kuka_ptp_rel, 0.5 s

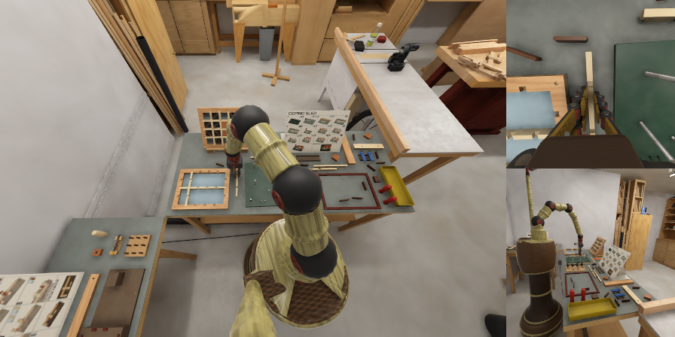R joints -17 39 38 80 0 23 29, 582 169 881, 0 0 -100, -19 -98 0, 11. Torso joints 410. Base. Camera 45 180 1884, 48 -11 -87, -22 -98 0

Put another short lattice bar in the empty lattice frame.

PTP_REL {A1 -1.50, A2 -6.43, A3 -1.10, A4 3.86, A5 2.40, A6 3.46, A7 -0.66}
GRIP(0.4)
